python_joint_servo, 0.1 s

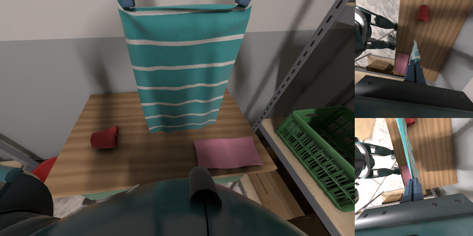R joints 126 17 -87 59 -53 109 -50, 465 -63 1265, -6 23 -97, 97 25 0, 2. L joints 137 29 -97 78 130 -113 -21, 410 147 1264, -2 0 -100, 97 24 -2, 2. Torso joints 366. Base. Camera 108 12 1293, 67 10 -73, 15 -99 0
right.servo_j([2.198, 0.293, -1.525, 1.036, -0.921, 1.907, -0.870])
right.gripper.move(0.002)
left.servo_j([2.391, 0.501, -1.701, 1.365, 2.261, -1.975, -0.364])
left.gripper.move(0.002)
torso.move(0.366)
base.move(0.000, 0.000, 0.000)

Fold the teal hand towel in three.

right.servo_j([2.201, 0.287, -1.532, 1.030, -0.932, 1.913, -0.868])
right.gripper.move(0.001)
left.servo_j([2.391, 0.511, -1.705, 1.370, 2.257, -1.986, -0.370])
left.gripper.move(0.000)
base.move(0.000, 0.006, 0.030)
